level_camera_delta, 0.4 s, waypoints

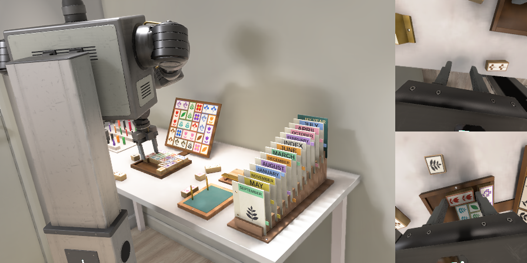R -286 612 1496, 7 100 3, 69 -7 72, 66. L -479 570 1433, 0 100 0, 64 0 -76, 44. Base. Camera 1452, -4 33 94, 99 11 0

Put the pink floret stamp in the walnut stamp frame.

R507499507503500497500 L500500500
